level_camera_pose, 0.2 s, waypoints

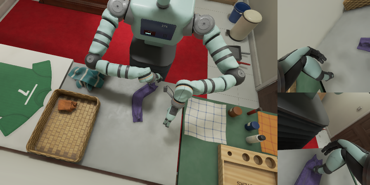R 151 844 468, -1 100 0, 88 1 47, 46, tips 13 10 105, 18 69 105, 3 69 105. L 197 771 210, 0 100 0, 34 0 94, 40, tips 12 -13 105, 18 -65 106, 3 -66 106. Base. Camera 883, 6 91 42, 100 -6 0
R538711367499600500588501547046t500500500i500500500m500500500 L549693302500600500534500594040t500500500i500500500m500500500 B500500500

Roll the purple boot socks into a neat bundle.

R538716367499600500588501547047t500499500i500501500m500501500
